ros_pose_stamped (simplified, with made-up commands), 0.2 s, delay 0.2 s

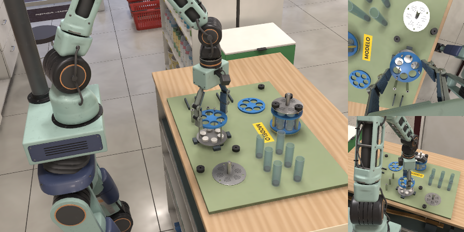R 434 -15 107, 0 0 -100, -87 -48 0, 98. Base. Camera 148 -1032 832, 13 82 -56, 98 -20 -7
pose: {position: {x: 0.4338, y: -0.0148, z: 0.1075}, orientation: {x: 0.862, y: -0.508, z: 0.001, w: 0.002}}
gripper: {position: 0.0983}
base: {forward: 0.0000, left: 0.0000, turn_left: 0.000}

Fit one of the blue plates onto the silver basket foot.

pose: {position: {x: 0.4338, y: -0.0144, z: 0.0644}, orientation: {x: 0.861, y: -0.508, z: 0.001, w: 0.002}}
gripper: {position: 0.0889}
base: {forward: -0.0001, left: 0.0001, turn_left: 0.000}
